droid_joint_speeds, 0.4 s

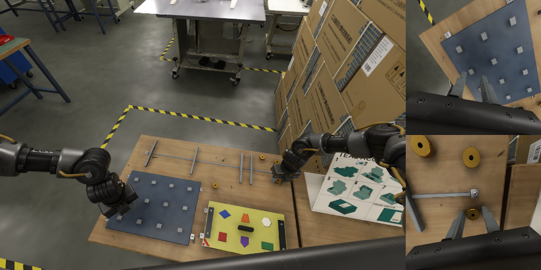R joints 63 43 -117 76 -41 -9 -50, 452 -407 8, 0 0 -100, -10 -99 0, 39. L joints 73 37 -118 117 -60 -29 20, 355 255 110, 0 0 -100, 57 -82 0, 32. Torso joints 936. Base. Head -6 52. Camera 126 -7 817, 62 -6 -78, -10 -100 0

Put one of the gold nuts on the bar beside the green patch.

[0.00, -0.01, 0.00, -0.01, 0.00, 0.01, 0.00, 0.81, 0.00, 0.00, 0.00, 0.00, 0.00, 0.00, 0.00, 0.71, 0.000, 0.000, 0.000, 0.000, 0.00, 0.00]
